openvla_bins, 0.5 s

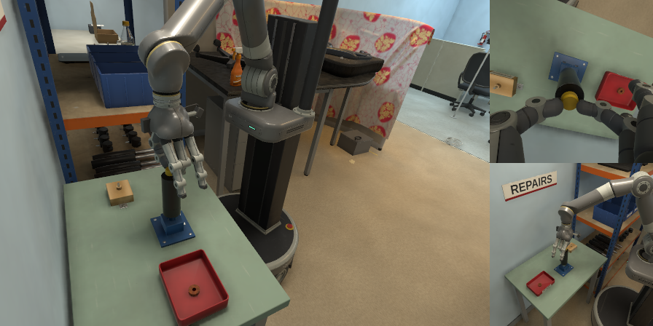R -192 16 735, -8 86 50, 70 41 -59, 18, tips 0 -24 158, 30 96 176, 0 17 161, -30 95 176. Camera 639, 12 -84 -53

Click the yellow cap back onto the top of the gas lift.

127 132 130 128 128 128 4 128 128 128 128 128 128 128 128 128 128 128 128
